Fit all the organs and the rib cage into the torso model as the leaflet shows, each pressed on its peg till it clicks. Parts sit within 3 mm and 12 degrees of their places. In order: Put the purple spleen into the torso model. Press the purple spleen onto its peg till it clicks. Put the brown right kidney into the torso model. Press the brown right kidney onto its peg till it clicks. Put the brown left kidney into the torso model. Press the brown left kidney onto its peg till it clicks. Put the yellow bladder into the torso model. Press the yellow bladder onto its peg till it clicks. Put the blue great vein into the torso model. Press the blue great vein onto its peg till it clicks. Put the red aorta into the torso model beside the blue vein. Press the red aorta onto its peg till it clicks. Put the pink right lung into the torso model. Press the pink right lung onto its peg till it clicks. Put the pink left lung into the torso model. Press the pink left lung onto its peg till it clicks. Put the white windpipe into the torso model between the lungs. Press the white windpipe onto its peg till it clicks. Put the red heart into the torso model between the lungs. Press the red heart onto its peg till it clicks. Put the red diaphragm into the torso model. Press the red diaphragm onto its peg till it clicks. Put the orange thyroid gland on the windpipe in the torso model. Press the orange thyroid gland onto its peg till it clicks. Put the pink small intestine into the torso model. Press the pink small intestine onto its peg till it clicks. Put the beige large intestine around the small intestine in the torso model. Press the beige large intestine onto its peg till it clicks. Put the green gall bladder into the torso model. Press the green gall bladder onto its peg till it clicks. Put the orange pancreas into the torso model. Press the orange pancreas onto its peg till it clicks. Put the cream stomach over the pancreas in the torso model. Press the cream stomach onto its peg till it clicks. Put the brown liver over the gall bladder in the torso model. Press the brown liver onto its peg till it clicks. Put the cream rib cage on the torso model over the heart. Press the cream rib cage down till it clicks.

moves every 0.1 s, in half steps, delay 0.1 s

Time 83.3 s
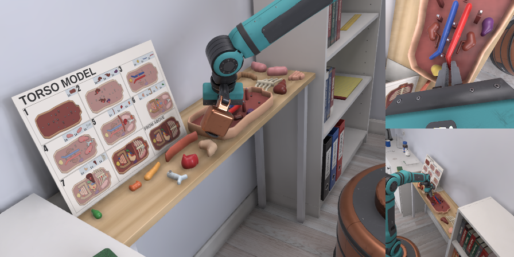C528 R504629494491595531599510497008

R503508500
R502506501
hold
hold
hold
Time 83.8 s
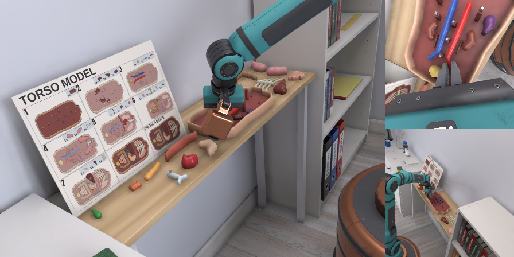C528 R504631494491595531599510497008

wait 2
R502484501
R500470500
R500458500
R501460498
R503474500
hold
